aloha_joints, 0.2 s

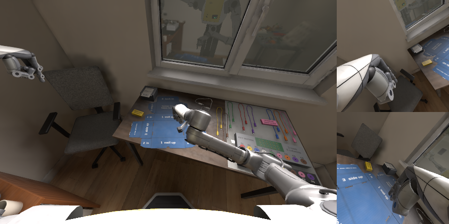R joints 26 32 -53 124 4 -68 47, 565 -42 155, 26 14 -96, 85 44 30, 0, tips 22 48 88, 19 52 134, 7 47 81, -11 43 72. L joints -6 102 21 117 93 -63 23, 531 507 446, 0 0 -100, -99 15 0, 0, tips 23 -48 87, 19 -52 134, 7 -47 81, -11 -44 71. Torso joints 770. Base. Head 0 49. Camera 132 2 706, 66 0 -75, 0 -100 0
[-0.113, 1.773, 0.371, 2.042, 1.630, -1.100, 0.403, 0.00, 0.023, -0.048, 0.087, 0.019, -0.052, 0.134, 0.007, -0.047, 0.081, -0.011, -0.044, 0.071, 0.453, 0.560, -0.924, 2.160, 0.062, -1.181, 0.819, 0.00, 0.022, 0.048, 0.088, 0.019, 0.052, 0.134, 0.007, 0.047, 0.081, -0.011, 0.043, 0.072, 0.770, 0.000, 0.000, 0.000, -0.001, 0.849]

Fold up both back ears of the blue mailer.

[-0.008, 1.720, 0.309, 2.048, 1.600, -1.163, 0.407, 0.00, 0.023, -0.048, 0.086, 0.019, -0.052, 0.135, 0.007, -0.047, 0.081, -0.011, -0.044, 0.071, 0.453, 0.560, -0.924, 2.159, 0.062, -1.180, 0.819, 0.00, 0.022, 0.048, 0.087, 0.019, 0.050, 0.134, 0.007, 0.047, 0.081, -0.011, 0.043, 0.071, 0.770, 0.000, 0.000, 0.000, 0.001, 0.849]
